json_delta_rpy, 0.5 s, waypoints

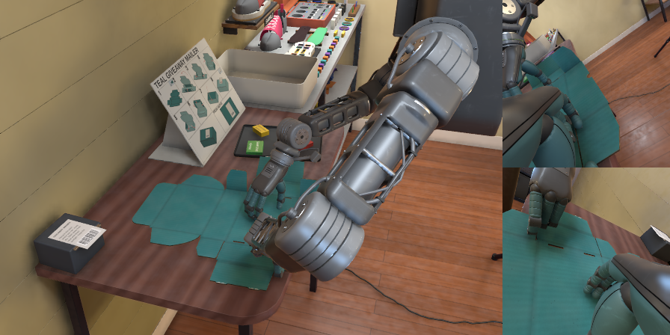R 393 -24 857, 0 1 -100, 49 87 1, 66, tips 14 8 124, 21 88 126, 4 89 125, -12 91 122. L 308 144 840, 1 -10 -99, -5 99 -10, 30, tips 16 -15 107, 16 -77 108, 6 -43 74, -10 -40 66. Base. Camera 71 1099 1741, 26 -80 -54, -95 -30 -2

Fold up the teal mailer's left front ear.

{"right": {"position": {"x": -7.0, "y": -5.8, "z": -16.2}, "rotation": {"roll": 0.2, "pitch": 0.0, "yaw": 0.2}, "grip": 0.74, "thumb": {"thumb_x": 1.0, "thumb_y": -4.3, "thumb_z": 0.4}, "index": {"index_x": 0.1, "index_y": 1.5, "index_z": 0.0}, "middle": {"middle_x": 0.0, "middle_y": 0.3, "middle_z": 1.1}, "ring": {"ring_x": 0.0, "ring_y": 0.6, "ring_z": 0.1}}, "left": {"position": {"x": -0.4, "y": -24.7, "z": 45.0}, "rotation": {"roll": -0.3, "pitch": 0.2, "yaw": 0.0}, "grip": 0.28, "thumb": {"thumb_x": -0.7, "thumb_y": -3.4, "thumb_z": -1.6}, "index": {"index_x": 0.0, "index_y": -0.1, "index_z": 0.0}, "middle": {"middle_x": 0.0, "middle_y": 0.0, "middle_z": 0.1}, "ring": {"ring_x": -0.3, "ring_y": 0.1, "ring_z": 0.3}}, "base": {"forward": 0.0, "left": -0.1, "turn_left": 0.0}}
